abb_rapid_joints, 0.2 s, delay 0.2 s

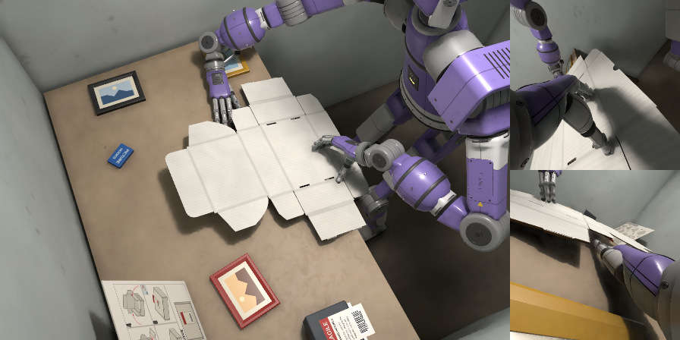R joints 54 38 -33 40 116 -77 -110, 481 -282 757, 9 38 -92, 23 89 39, 28, tips 56 104 75, 26 141 100, 5 154 102, -18 145 97. L joints 30 51 -67 134 9 -42 -20, 274 38 808, 50 -3 -87, 1 100 -3, 96, tips 14 13 123, 21 -106 124, 4 -107 126, -13 -107 122. Torso joints 465. Base. Camera 741 554 2092, -18 -41 -90, -92 40 0
T_ROB_R: MoveAbsJ [53.8,38.2,-32.7,39.8,115.5,-77.1,-110.4], vmax, fine, tool0;
T_ROB_R: g_MoveTo 28.5;
T_ROB_R: Set_thumb [55.9,103.8,74.6];
T_ROB_R: Set_index [26.1,140.8,100.4];
T_ROB_R: Set_middle [4.7,153.7,101.6];
T_ROB_R: Set_ring [-17.6,145.1,97.0];
T_ROB_L: MoveAbsJ [30.2,51.2,-67.2,133.8,9.0,-42.3,-19.7], vmax, fine, tool0;
T_ROB_L: g_MoveTo 96.0;
T_ROB_L: Set_thumb [13.6,13.1,122.6];
T_ROB_L: Set_index [21.0,-106.0,124.1];
T_ROB_L: Set_middle [3.8,-106.6,125.5];
T_ROB_L: Set_ring [-12.5,-106.9,121.5];
Set_torso [465.2];
Set_base [0.0,0.0,0.0];

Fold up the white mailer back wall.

T_ROB_R: MoveAbsJ [53.1,35.0,-36.5,47.5,116.3,-70.4,-105.3], vmax, fine, tool0;
T_ROB_R: g_MoveTo 28.6;
T_ROB_R: Set_thumb [55.6,104.1,74.8];
T_ROB_R: Set_index [26.3,143.4,97.1];
T_ROB_R: Set_middle [4.8,153.7,101.6];
T_ROB_R: Set_ring [-17.4,145.8,96.5];
T_ROB_L: MoveAbsJ [30.3,51.4,-67.2,133.4,9.3,-41.6,-19.8], vmax, fine, tool0;
T_ROB_L: Set_thumb [17.7,10.1,123.6];
T_ROB_L: Set_index [21.1,-105.7,124.2];
T_ROB_L: Set_middle [4.3,-105.8,124.9];
Set_base [-0.1,0.1,0.0];
